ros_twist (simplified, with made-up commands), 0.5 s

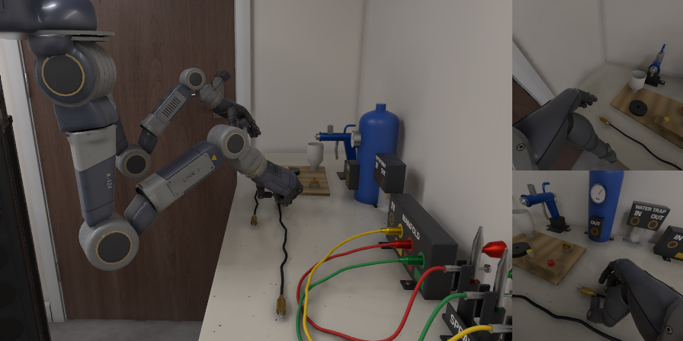R 505 -122 822, 21 45 -87, 90 -43 0, 17, tips 17 25 106, 17 70 108, 6 43 74, -10 40 66, -21 39 60. L 550 200 918, 22 -42 -88, -88 -47 0, 96, tips 15 12 123, 21 -106 124, 4 -106 125, -13 -107 122, -28 -104 102. Base. Camera 79 -946 1179, 39 87 -29, 91 -41 0

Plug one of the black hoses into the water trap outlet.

right_twist: {linear: {x: 0.015, y: 0.029, z: -0.049}, angular: {x: -0.10, y: 0.05, z: 0.03}}
right_gripper: {position: 0.016}
right_thumb: {thumb_x: 0.000, thumb_y: 0.000, thumb_z: 0.000}
right_index: {index_x: 0.000, index_y: 0.000, index_z: 0.000}
right_middle: {middle_x: 0.000, middle_y: 0.000, middle_z: 0.000}
right_ring: {ring_x: 0.000, ring_y: 0.000, ring_z: 0.000}
right_little: {little_x: 0.000, little_y: 0.000, little_z: 0.000}
left_twist: {linear: {x: 0.000, y: 0.000, z: 0.000}, angular: {x: 0.00, y: 0.00, z: 0.00}}
left_gripper: {position: 0.096}
left_thumb: {thumb_x: 0.000, thumb_y: 0.000, thumb_z: 0.000}
left_index: {index_x: 0.000, index_y: 0.000, index_z: 0.000}
left_middle: {middle_x: 0.000, middle_y: 0.000, middle_z: 0.000}
left_ring: {ring_x: 0.000, ring_y: 0.000, ring_z: 0.000}
left_little: {little_x: 0.000, little_y: 0.000, little_z: 0.000}
cmd_vel: {linear: {x: 0.000, y: 0.000}, angular: {z: 0.000}}
